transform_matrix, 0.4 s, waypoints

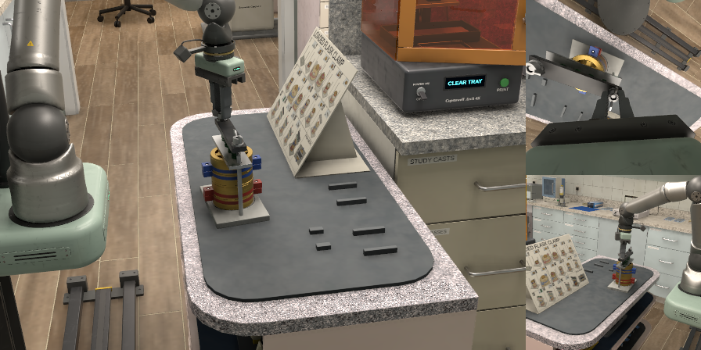R 400 120 200, 0 0 -100, -55 84 0, 17. Base. Camera 283 -1300 741, 13 89 -44, 99 -15 -3
matrix: -0.836 -0.548 -0.001 0.400 -0.548 0.836 0.002 0.120 0.000 0.002 -1.000 0.200; gripper: 0.017
base: 0.000 0.000 0.000

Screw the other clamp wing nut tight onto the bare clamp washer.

matrix: -0.906 -0.424 0.000 0.400 -0.424 0.906 0.002 0.121 -0.001 0.002 -1.000 0.200; gripper: 0.060
